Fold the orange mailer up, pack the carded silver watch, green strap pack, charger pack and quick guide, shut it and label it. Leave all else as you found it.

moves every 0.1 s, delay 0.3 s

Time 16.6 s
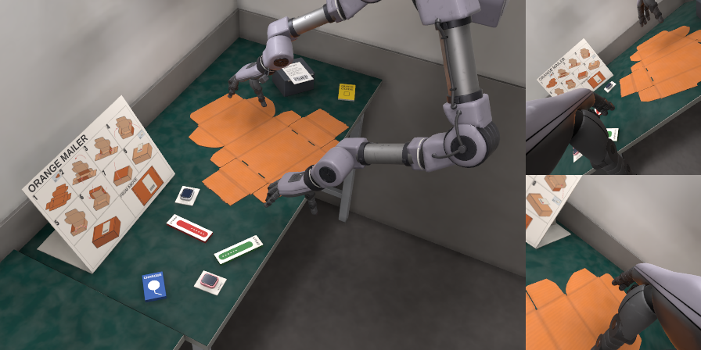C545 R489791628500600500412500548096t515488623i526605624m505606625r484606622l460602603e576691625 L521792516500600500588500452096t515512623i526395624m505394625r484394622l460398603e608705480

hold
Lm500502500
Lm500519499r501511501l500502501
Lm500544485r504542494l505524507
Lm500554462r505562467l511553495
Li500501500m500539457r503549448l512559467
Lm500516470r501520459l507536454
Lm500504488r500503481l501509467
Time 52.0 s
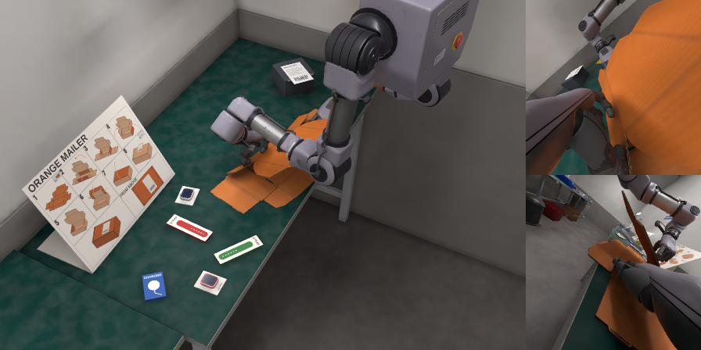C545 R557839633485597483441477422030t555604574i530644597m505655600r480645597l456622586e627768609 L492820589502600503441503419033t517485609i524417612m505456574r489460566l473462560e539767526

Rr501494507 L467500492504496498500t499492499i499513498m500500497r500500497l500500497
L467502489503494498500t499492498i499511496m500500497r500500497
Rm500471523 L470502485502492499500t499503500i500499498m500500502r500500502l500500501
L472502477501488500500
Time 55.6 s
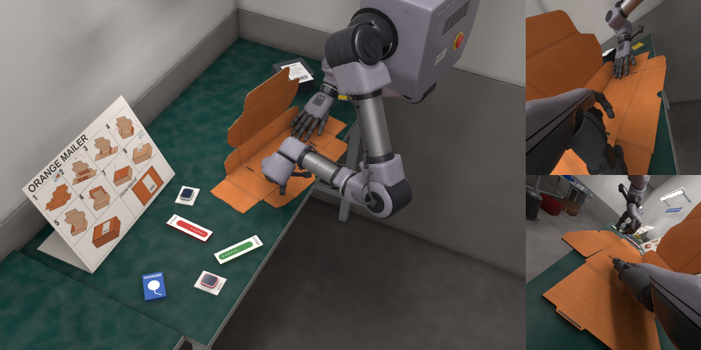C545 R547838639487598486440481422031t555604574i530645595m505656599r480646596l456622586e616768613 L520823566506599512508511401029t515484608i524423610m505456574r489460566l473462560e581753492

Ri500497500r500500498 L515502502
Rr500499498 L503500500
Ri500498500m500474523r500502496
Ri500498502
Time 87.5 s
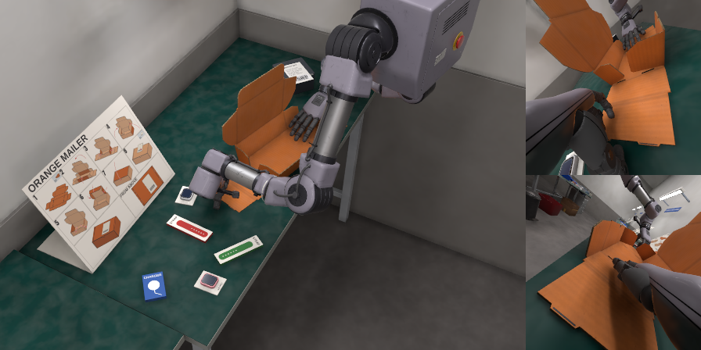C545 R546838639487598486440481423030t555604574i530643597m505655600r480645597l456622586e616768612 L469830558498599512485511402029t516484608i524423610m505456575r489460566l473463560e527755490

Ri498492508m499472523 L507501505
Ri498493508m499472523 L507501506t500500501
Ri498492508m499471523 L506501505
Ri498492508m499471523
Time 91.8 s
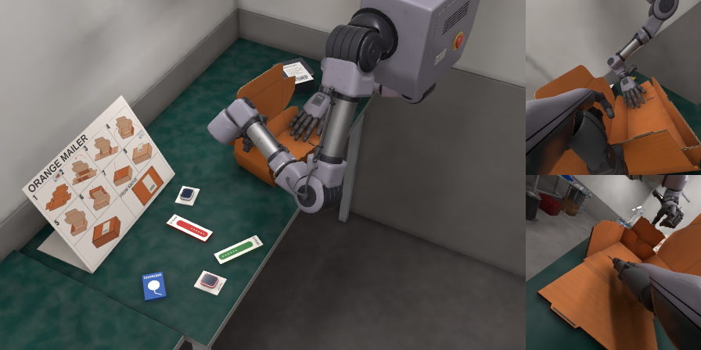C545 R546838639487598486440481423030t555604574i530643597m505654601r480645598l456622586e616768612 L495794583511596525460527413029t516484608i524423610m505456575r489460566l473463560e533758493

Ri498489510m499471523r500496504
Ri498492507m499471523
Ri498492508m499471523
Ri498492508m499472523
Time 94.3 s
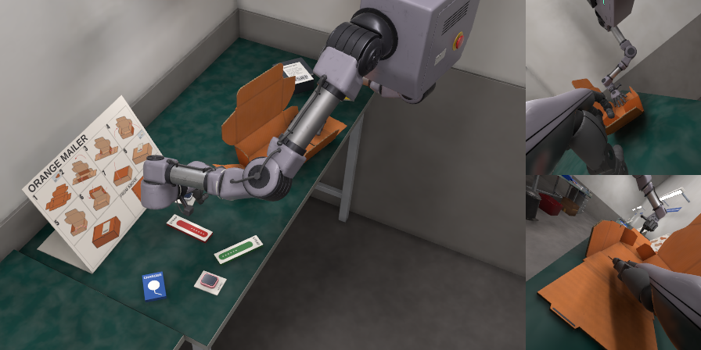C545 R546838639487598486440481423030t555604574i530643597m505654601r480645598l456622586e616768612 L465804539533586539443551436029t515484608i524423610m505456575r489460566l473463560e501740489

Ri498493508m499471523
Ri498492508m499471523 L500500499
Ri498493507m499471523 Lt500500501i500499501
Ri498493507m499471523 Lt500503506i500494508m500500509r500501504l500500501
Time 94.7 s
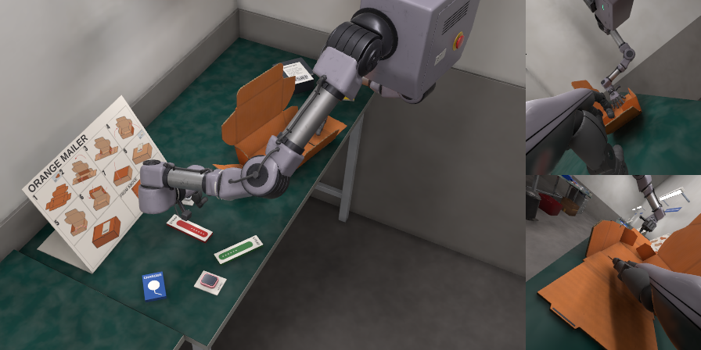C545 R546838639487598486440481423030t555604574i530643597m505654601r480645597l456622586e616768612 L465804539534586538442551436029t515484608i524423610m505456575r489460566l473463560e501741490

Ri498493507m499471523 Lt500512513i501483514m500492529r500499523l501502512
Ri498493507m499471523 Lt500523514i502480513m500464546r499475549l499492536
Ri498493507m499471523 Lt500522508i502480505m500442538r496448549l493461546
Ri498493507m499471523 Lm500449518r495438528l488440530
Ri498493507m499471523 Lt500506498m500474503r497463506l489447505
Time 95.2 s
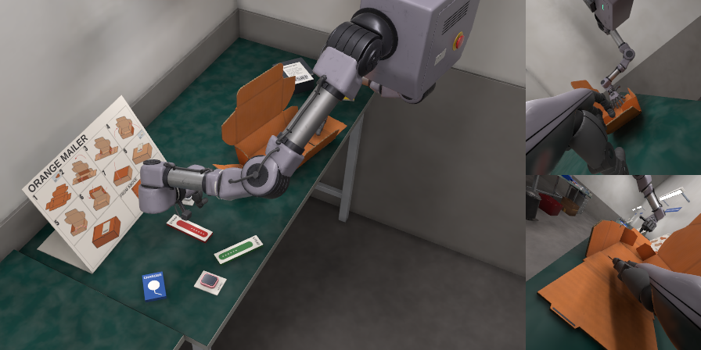C545 R546838639487598486440481423030t555604574i530643597m505654601r480645597l456622586e616768612 L465804539534586538442551436046t515492619i525409623m505453597r489461583l474465568e501740490

Ri498493507m499471523 Lt500503499m500490499r498483498l494472493
Ri498493508m499471523 Lr499493498
Ri498493508m499471523 Ll499495497
Ri498493508m499470523 Lt500493501i500502500m500502500r500501500l501503502
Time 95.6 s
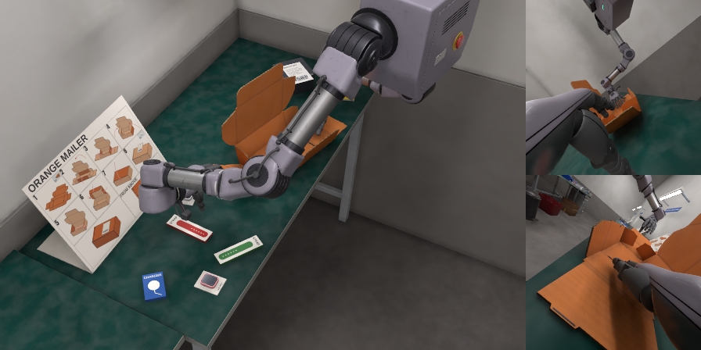C545 R546838639487598486440481423030t555604574i530643597m505654601r480645597l456622586e616768612 L465804539534586538442551436096t515511623i526394624m505397626r484400623l462404606e501740490

Ri498493508m499470523 L500503500t500489501i500505501m500506500r501506500l501506503
Ri498493507m499470523 L502507501t500488501i499507501m500509500r501509500l502509503
Ri498494506m499471523 L503508501t500489500i499509500m500510500r501510500l502509503
Ri498494506m499471523 L503508501t500494500i499510500m500511500r501510500
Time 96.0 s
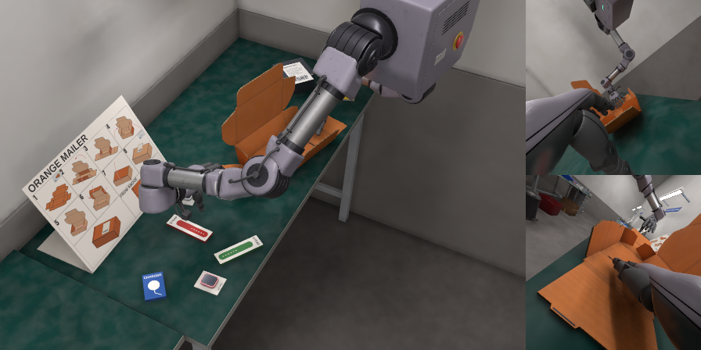C545 R546838639487598486440481423030t555604574i530643597m505654601r480645597l456622586e616768612 L465804539534586538442550436096t515508624i526396625m505396625r484396622l462404606e501741490

Ri498493507m499471523 L502508502t500494500i499510500m500511500r501510500
Ri498493507m499471523 L502508502t500496500i499505500m500505500r500505500
Ri498493507m499471523 L502508502t500498500i500501500m500500501r500504500
Ri498493507m499472523 L502509501t500493500i500502500m500501500
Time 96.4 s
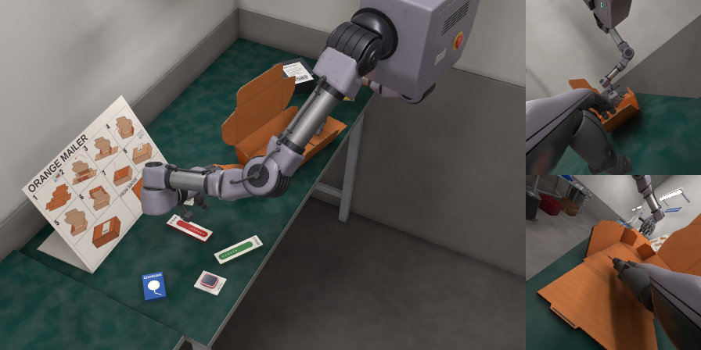C545 R546838639487598486440481423030t555604574i530643597m505654600r480645597l456622586e616768612 L467808540534586538442551436072t515496624i525408625m505409625r485409622l464414610e502743492

Ri498493507m499472523 L502508501t500499500r500501500
Ri498493507m499472523 L502508502t500498500m500501499
Ri498493508m499472523 L502508502500500500500t500502500i500502500m500502500
Ri498492508m499472523 L503508503501500499500
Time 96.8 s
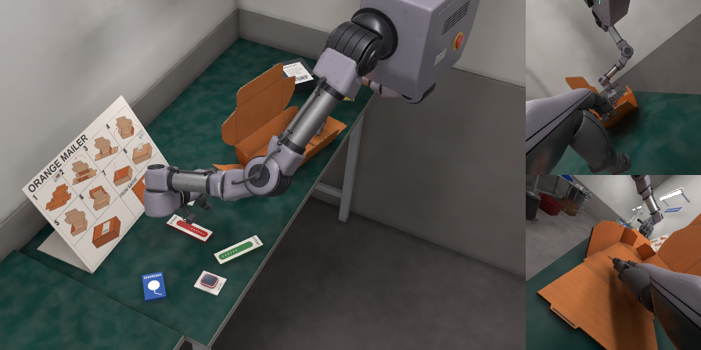C545 R546838639487598486439481423030t555604574i530643597m505654600r480645597l456622586e616768612 L468812542534586538442551436063t515490624i524412625m505413625r486414622l464414610e503745495

Ri498493508m499472523 L508505508503500497500
Ri498493508m499472523 L514503514505500495500
Ri498493508m499472523 L517501517506500494500
Ri498493508m499472523 L517499517506500495500
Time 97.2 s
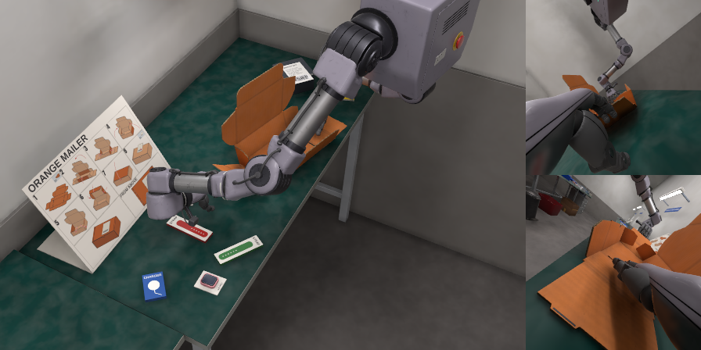C545 R546838639487598486439481423030t555604574i530643597m505655600r480645597l456622586e616768612 L469815543535585539443552437061t515491624i524415625m505415625r486414622l464414610e503747498

Ri498492508m499472523 L517494517506500495500
Ri498492508m499472523 L516489516505500496500m500499500
Ri498492507m499472523 L516487516504500496500
Ri498493507m499472523 L516487516504500496500
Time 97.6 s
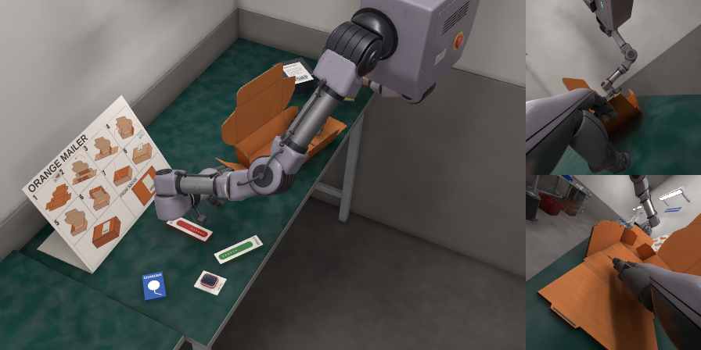C545 R546838639487598486440481423030t555604574i530644597m505655600r480645597l456622586e616768612 L477815551541579546447562442061t515491624i524415625m505415625r486414622l464414610e507750499

Ri498493507m499472523 L516487517504500497500
Ri498492508m499472523 L516488518
Ri498492508m499472523 L516490517
Ri498492508m499472523 L516492516
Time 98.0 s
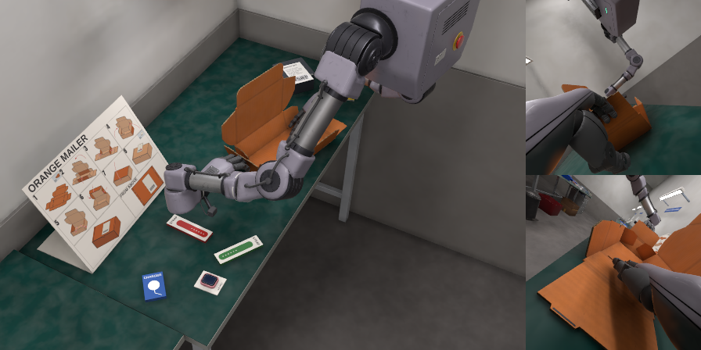C545 R546838639487598486439481423030t555604574i530643597m505655600r480645597l456622586e616768612 L484809559546573550451568445061t515491624i524415625m505415625r486414622l464414610e511751496

Ri498492508m499472523 L515495515
Ri498492508m499472523 L514498514
Ri498492508m499472523 L513500513
Ri498492509m499472523 L512501513i500498500
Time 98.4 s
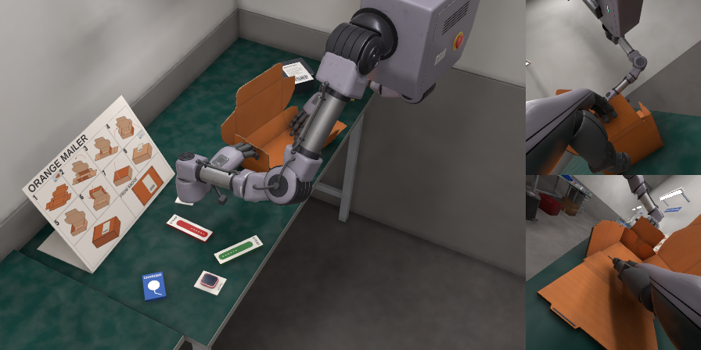C545 R546838639487598486439481423030t555604574i530643597m505655600r480645597l456622586e616768612 L491805567546573551451569446061t515491624i524416625m505415625r486414622l464414610e517753494

Ri498492509m499472523 L512503513498500501500
Ri498492508m499472523 L513504513497500502500
Ri498492508m499472523 L512506513497500503500i500497500
Ri498492508m499472523 L511508511497500503500
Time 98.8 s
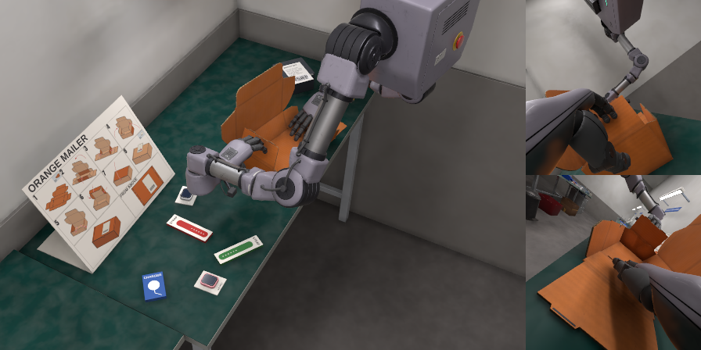C545 R546838639487598486439481423030t555604574i530643597m505655600r480645597l456622586e616768612 L497806573546573551451569446061t515491624i524417625m505415625r486414622l464414610e521756496

Ri498492508m499472523r500498503 L507506507i500497500
Ri498492508m499472523 Li500499500
Ri498492508m499472523 Li500501500
Ri498492508m499472523r500496504 L499501498
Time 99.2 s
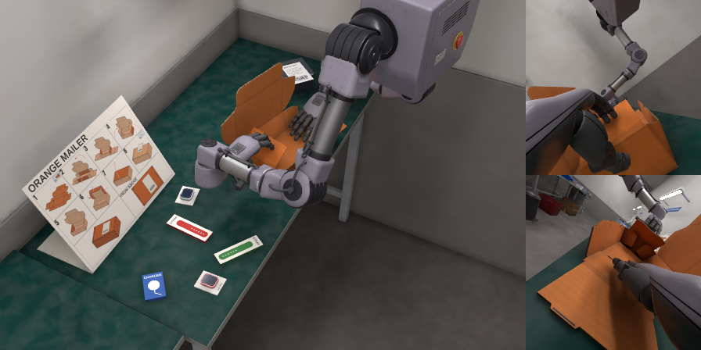C545 R546838639487598486440481423030t555604574i530643597m505655600r480645597l456622586e616768612 L502808578544576548449565443062t515491624i524414625m505416625r486414622l464414610e525758499

Ri498492508m499472523 L497504496499500501500m500498501
Ri498492509m499472523 L495506494
Ri498492509m499472523r500498502 L495506493499500501500
Ri498492508m499472523 L495506493m500504500
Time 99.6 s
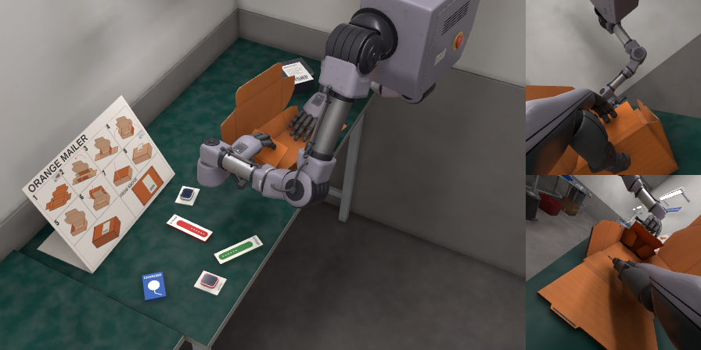C545 R546838639487598486439481423030t555604574i530643597m505655600r480645598l456622586e616768612 L502809578543576548449564443062t515491624i524414625m505414625r486414622l464414610e525758499

Ri498492508m499472523 L496505495498500501500
Ri498492508m499472523 Lm500506500
Ri498492508m499472523 Lm500507500
Ri498492508m499472523 Lm500508500
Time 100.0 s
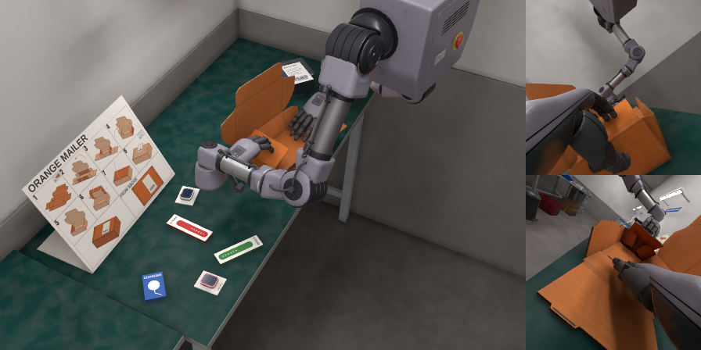C545 R546838639487598486440481423030t555604574i530643597m505655600r480645597l456622586e616768612 L500811576543577547448564443064t515491624i524414625m505410626r486414622l464414610e524758499

Ri498492508m499472523 Lm500509500
Ri498492508m499472523 L499502497
Ri498492508m499472523 Lm500509499
Ri498492508m499472523r500497503 L500504498498500501500m500509499
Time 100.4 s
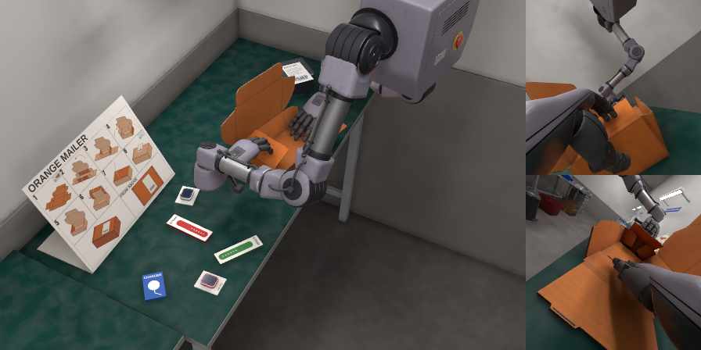C545 R546838639487598486440481423030t555604574i530643597m505655600r480645597l456622586e616768612 L500811576543577547448563443064t515492624i524415625m505411626r486414622l464414610e524758499

Ri498492508m499472523 L501506500497500502500
Ri498492508m499472523 L501508500497500503500m500508499
Ri498492508m499472523 L501508500497500503500
Ri498492509m499472523 L501509500495500504500m500509500
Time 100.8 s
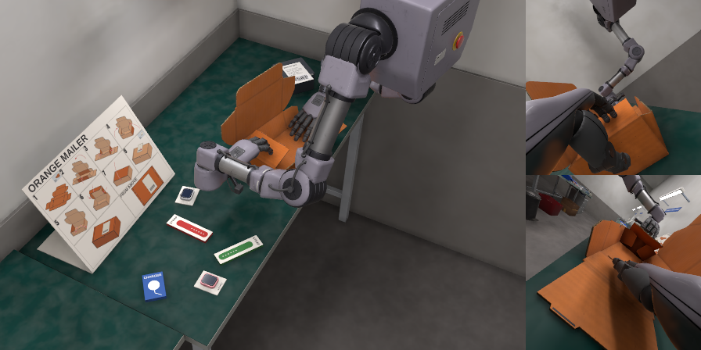C545 R546838639487598486440481423030t555604574i530643597m505655600r480645597l456622586e616768612 L500811576542578546447562442063t515492624i524415625m505413625r486414622l464414610e524758499

Ri498492509m499472523 L502509500494500505500m500510500
R500500499500500500500i498492509m499472523 L500500499500500499500i500501500
Ri498492508m499472523 L501500499501499498500m500510501
Ri499499500m499476517r500501499 Lm500509500
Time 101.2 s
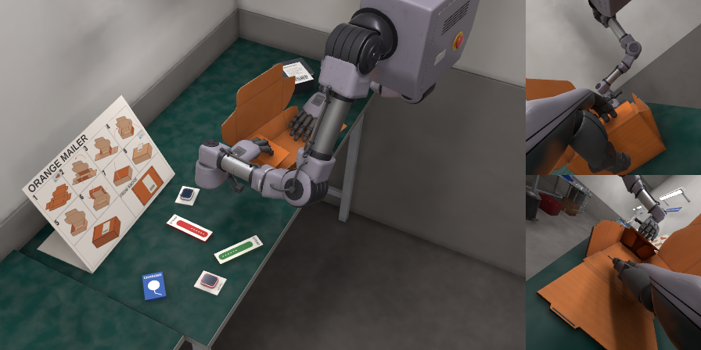C545 R546838639487598486440481423030t555604574i530643597m505655600r480645597l456622586e616768612 L500813576539581543444558440063t515492624i524414625m505413624r486414622l464414610e526759500

Ri500504496m499479515r500502498 L501502500
Ri500506494m499480514r500502498 L500502499m500507500
Ri501505495m499482513
R502503500m499483513 L501502498498499501500m500506500
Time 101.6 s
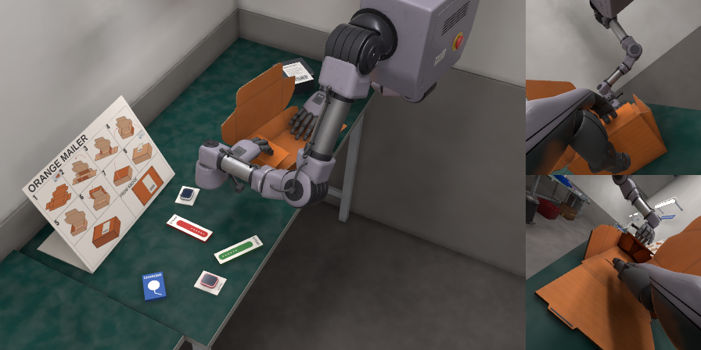C545 R546836638483597482441476423023t555604574i530638602m505646610r480643599l456622586e617768614 L500812576540580545446560441061t515492624i524415625m505416625r486414622l464414610e525759499

R503488501m499484512 L506502494496492502500
R504471504503501496500i500501499m499485511 L512502490495485502500m500505499
R508464511499504497500m499492505 L516502487495482502500
R510463520494506498500m499510492 L517502487495481503500
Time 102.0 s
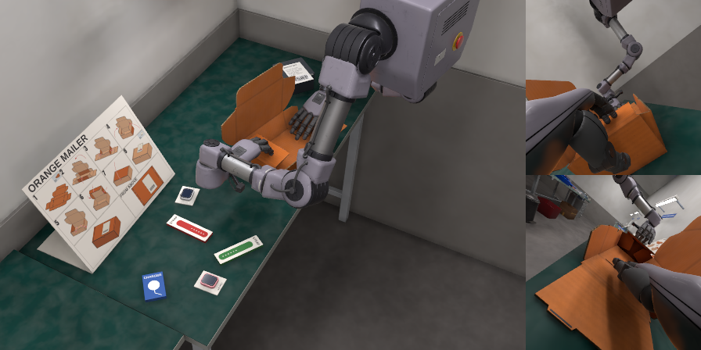C545 R546833639485598484440478423020t555604574i530643598m505636618r480644598l456622586e618768613 L500812575535582546450558436061t515492624i524415625m505416626r486414622l464414610e527758496

R512466528490507498500m500516487 L516502488495480503500m500505500
R512467531489508499500m500514488 L516502488495480503500m500504500
R513468530489508500500m500510491 L515502490495481502500
R513470527489507500500m500507493 L515502493494481502500
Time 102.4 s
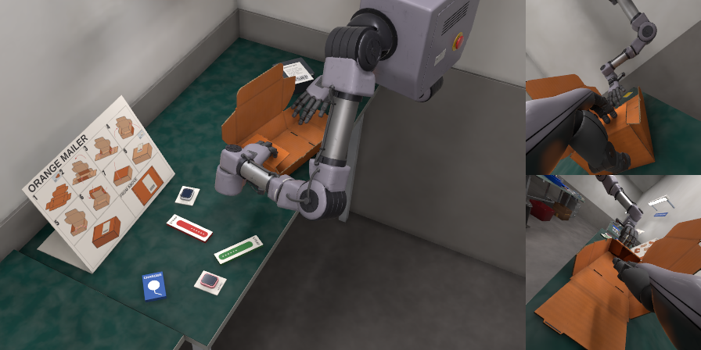C545 R549819646485596478435474429024t555604574i530644597m505642613r480644598l456622586e625768620 L505811571522585548466553422061t515492624i524415625m505416625r486414622l464414610e536750479

R508480519492505500500 L514502496493481502500
L514501497494482501500
R501500499 L513501498494482501500
L513501502494481501500
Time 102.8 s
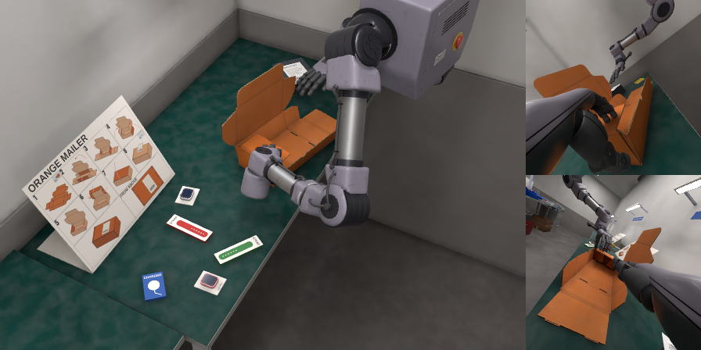C545 R554808657483593467428465440029t555604574i530644597m505653602r480644598l456622586e636764635 L510811569506589545488546412062t515492624i524415625m505415625r486414622l464414610e549744470

L513501508494481500500
L511502510494484500500
L508503508496489500500m500502501
L505504504497494499500
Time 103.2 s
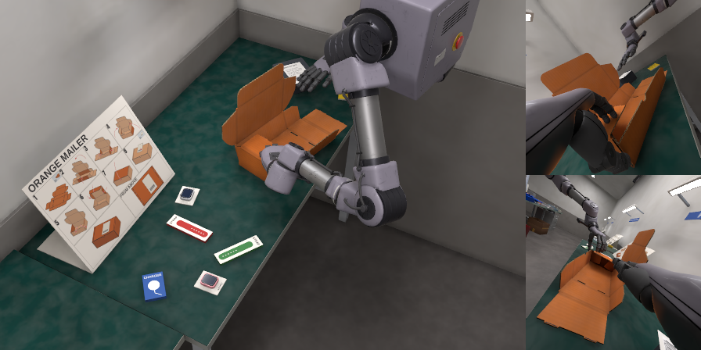C545 R554808656482592466428464441029t555604574i530644597m505653602r480644598l456622586e636764636 L514810569494592539512540409060t515492624i524415625m505417625r486414622l464414610e572746476

L503504501m500497502
Lm500496502
Lm500495502
Lm500494502
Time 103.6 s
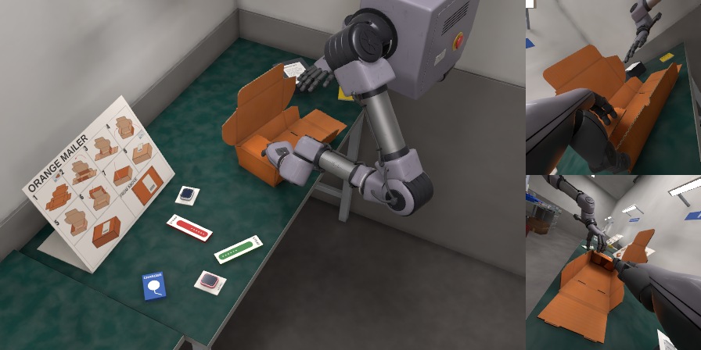C545 R554808656482592466428464440029t555604574i530644597m505653602r480644598l456622586e636764636 L515810571490593535522537410059t515492624i524415625m505420624r486414622l464414610e583747484

Lm500493502
hold
Lm500494502
R501500502 Lm500495502
hold
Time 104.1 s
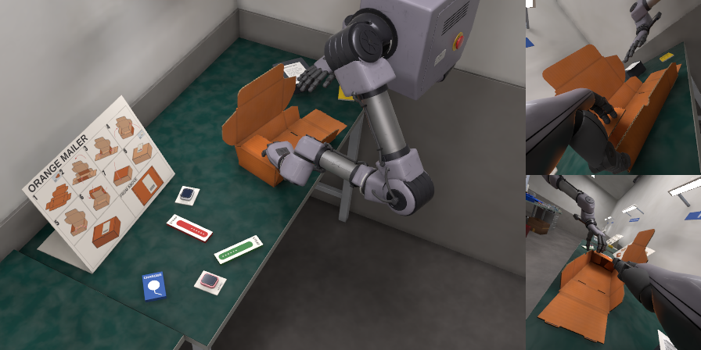C545 R554808656482592466428464440029t555604574i530644597m505653602r480644598l456622586e636764636 L516810571490593535522537410061t515492624i524415625m505415625r486414622l464414610e584747484

hold
R500500500 Lm500499501
hold
Rt504498501i500498502m500499501 Lm500500501
Rt519481512i499490511m500482514r501492508l500499501
Rt522453530i498480518m500429522r505453523l504483512 Lm500501500
Rt499425544i497472521m500399489r508410504l513441515
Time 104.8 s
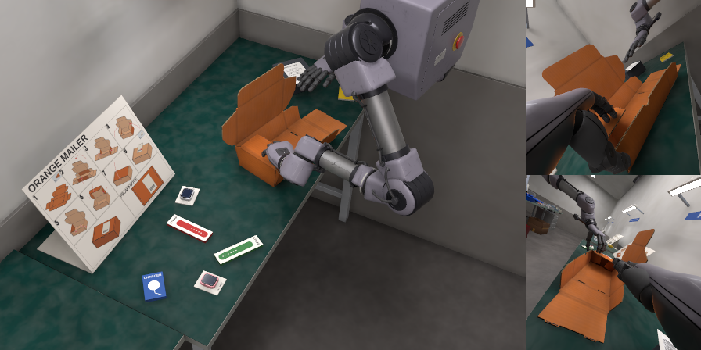C545 R554808657482592466428464440029t555604574i530643597m505653602r480644598l456622586e636764636 L516810571490593535522537410063t515492624i524415625m505412626r486414622l464414610e583747484

Rt456412538i497474516m500419459r507412464l516421484 Lm500502500
Rt446431520i498481509m500464457r503450447l512441462
Rt457463504r500487464l504477465 Li500499501m500502500
Rt480482497m500498493
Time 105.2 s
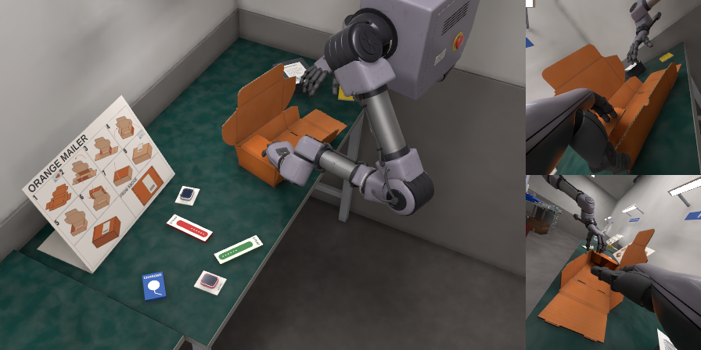C545 R554808657482592466428464440030t571544613i527619618m505560610r487569614l465579603e636764636 L516810571490593535522537410063t515492624i524415625m505413626r486414622l464414610e583747484

Rt490493498m500500495l500499494 Lm500503499
Rl500500496 Lm500503500
Lm500503500
Li500501500m500503500
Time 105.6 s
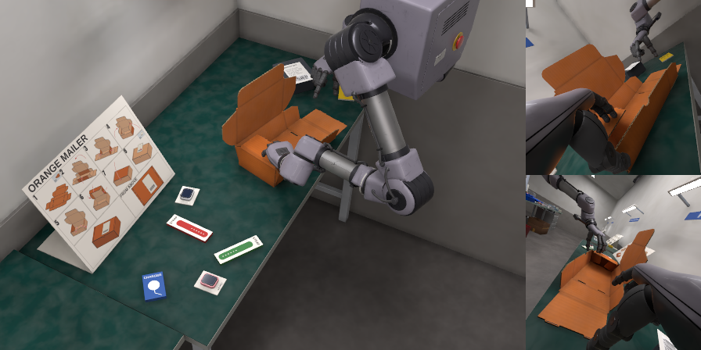C545 R554808657482592466428464440068t518490624i526605624m505543577r489540567l473537563e636764636 L516810571490593535522537410063t515492624i524414626m505413626r486414622l464414610e583747484

R491502501502500499500
R473505502504501496500 Li500501499
R459506504505502495500 Lm500503500
R456505509
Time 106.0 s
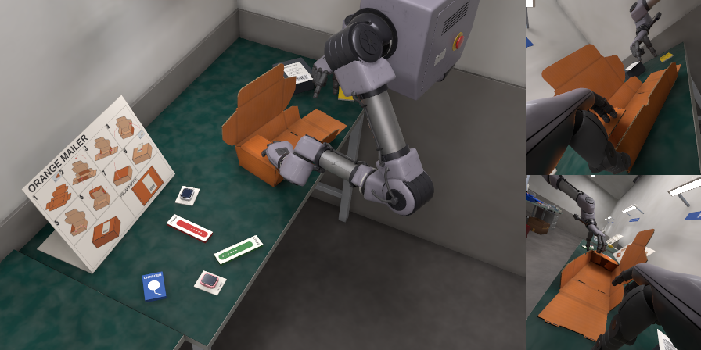C545 R554808657483592466428465440071t515488623i526605624m505543575r489540566l473537560e635765635 L516810571490593535522537410062t515492624i524414626m505414625r486414622l464414610e583747484

R459507507501501498500
R464512497
R471518483
R476522474500500500500
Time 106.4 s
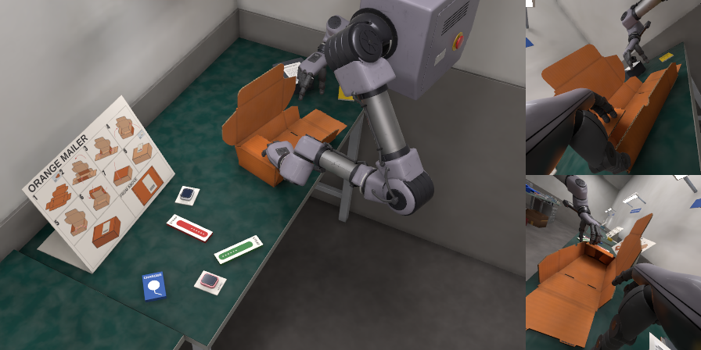C545 R536811660487595470425471440071t515488623i526605624m505543574r489540566l473537560e614765634 L516810571490593535522537410062t515492624i524415625m505415625r486414622l464414610e584747485

R484518475 L500503501
R496508484500500500500 L497503504
R506500491 L494503507
R507497494 L492503508
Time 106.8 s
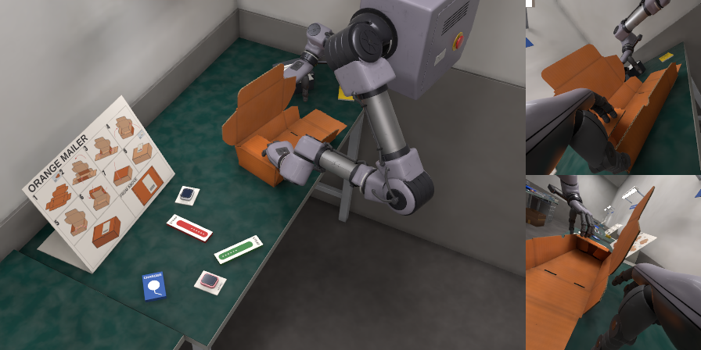C545 R526818652487594470425471441071t515488623i526605624m505543574r489540566l473537560e603765627 L516810571490593535522536410062t515492624i524415625m505414625r486414622l464414610e584748485

R507497493 L492503508499500500500
R507498493i500501500 L493503508m500499502
R506499494 L494505507m500498501
L496507505498500499500t499497500m500498501
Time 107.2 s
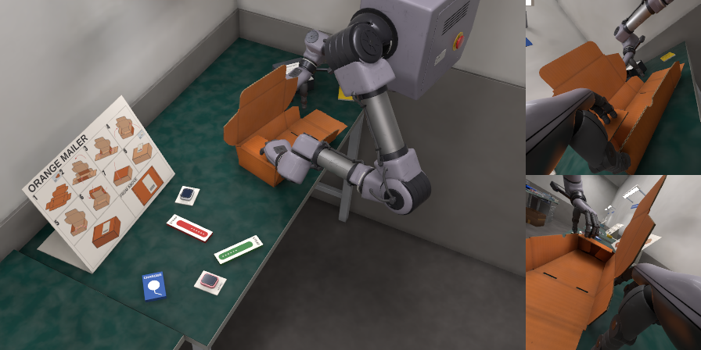C545 R527818648487595470425471441070t515488623i526604625m505543574r489540566l473537560e605766623 L513810574490593535522536410062t516493624i524415625m505418624r486414622l464414610e582750488

L498508501497500499500m500498501
Ri500501499 L499508501t499497500m500498501
R503496509 L500508496499503500500
R508490526 L501506488501508500500
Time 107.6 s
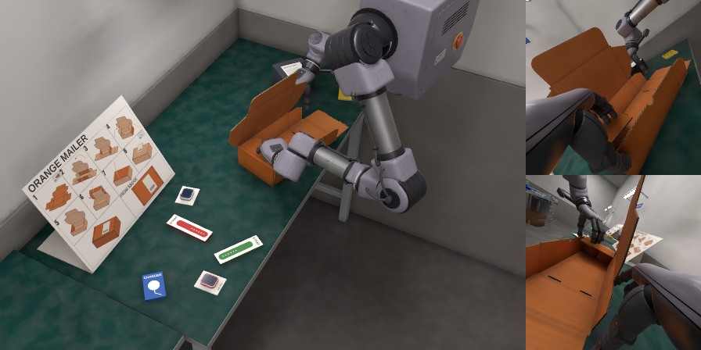C545 R529818646487595470425471441070t515488623i526604625m505543574r489540566l473537560e607766622 L511812576491594534522535409062t515493624i524415625m505416625r486414622l464414610e581753491

R516485531501500501500i500500501 L500505485503513500500r500502500
R526484521501500502500i500500501 L499505486504516500500t500501500r500504500
R532491500501500503500 L497505490504517499500m500502499
R532500479502500503500 L495505494504517499500m500503499r500505500
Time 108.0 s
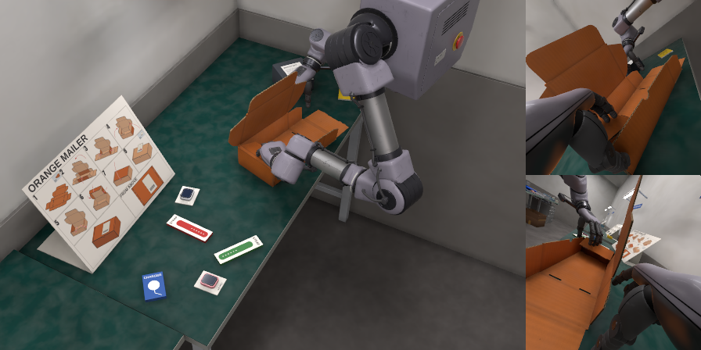C545 R531815653487595470425471440071t515488623i526605624m505543574r489540566l473537560e610766629 L511814573493593535515536408062t515490624i524415625m505413626r486412622l464414610e573751483

R521509464502500503500 L492504498503518499500m500503499
R504517458502500503500 L491504500502518498500r500505500
R493520464 L489504503502518498500
R493519478501500501500 L489504504503518498500m500501500r500504501
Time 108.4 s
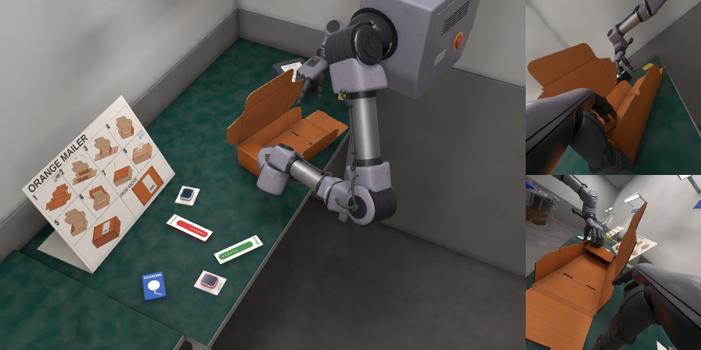C545 R543812651484595473426470440071t515488623i526605625m505543574r489540566l473537560e624768622 L510815571502591542493542409062t515491624i524415625m505414625r486413621l464414610e555749476

R498518492 L489504505502518499500
R500517499 L490503506499517499500
R500513500 L489503507497517500500
R501511499 L489503507496517501500
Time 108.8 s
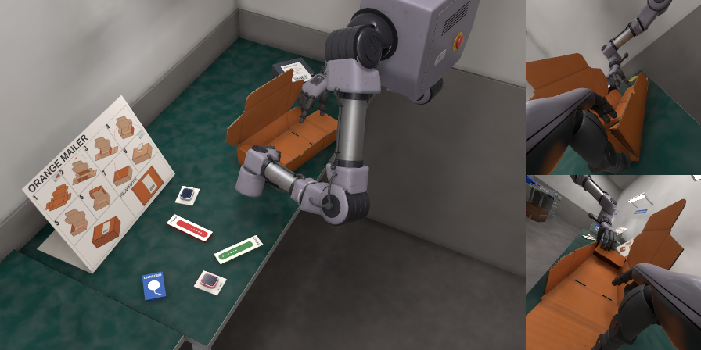C545 R542820638481595475427469439071t515488623i526605625m505543574r489540566l473537560e621768612 L507816572514589544471546416061t515491624i524415625m505415625r486415622l464414610e542753482

Rt497500500 L490503506496517502500m500499500r500502500
L490503507495516502500
Rt496500500 L493502506496512501500
L496501503497507501500m500501500r500501500
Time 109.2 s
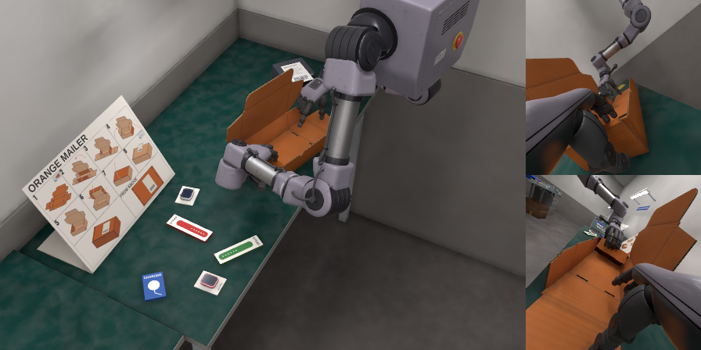C545 R541822639483596477426472439071t517488623i526605625m505543574r489540566l473537560e620768611 L503817575523590536450543425061t515491624i524415625m505415625r486416622l464414610e535759494

Rt495499499 L498501500
Rt495499499 L499501499499501500500
Rt495499499
Rt494499499 Lm500502500r500500499
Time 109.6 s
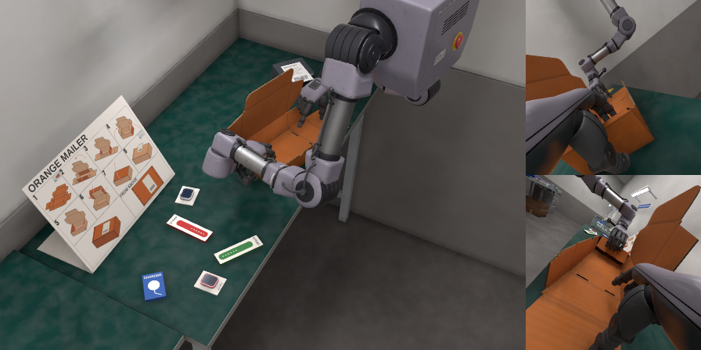C545 R541822639483596478425473439071t517488623i526605625m505543574r489540566l473537560e620768610 L500818576526592529439539432062t515491624i524415625m505414625r486416622l464414610e532761502

Li500501501
hold
Lr500499500
Rt494498499
hold
Rt493498499
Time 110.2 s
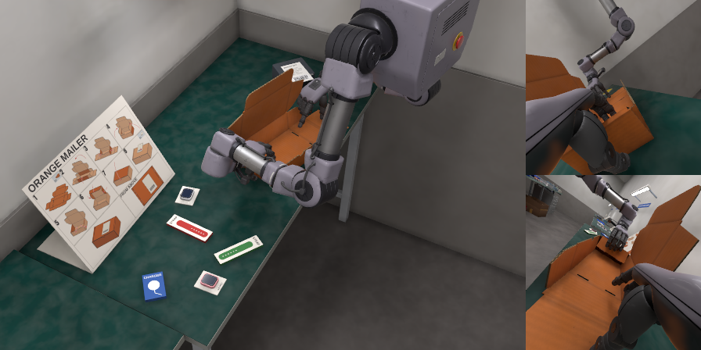C545 R541822639484596478425473439071t516488623i526605625m505543574r489540566l473537560e620768610 L500818576527592529438539432062t515491624i524414626m505414625r486415621l464414610e532761502

Lm500503500
Rt493499498 L500501500t500498500i500499499m500501500r500502501
L496502502499502503500t501496500i500500499r500504501l501504500
L491504503498505506500t501492500i500503500m500502500
Rt494501499 L490505503498504508500r500501500
Rt494502500 L490506502498501509500t500494500i500504500m500504500l501503499
Rt494503501 L492506500498500509500t500496500i500505500m500504500r500501500
